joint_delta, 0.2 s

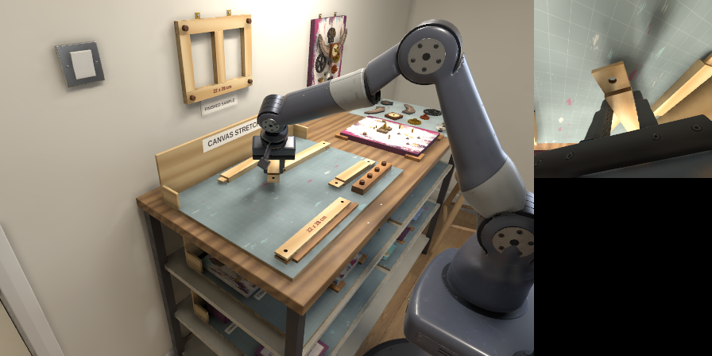R joints -13 40 73 -29 57 77, 622 37 67, 29 -35 -89, 77 64 0, 33. Torso joints 397. Base. Camera 80 702 535, 56 -66 -50, -76 -65 1

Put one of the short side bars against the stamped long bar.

R448449584504434442491 B500500500
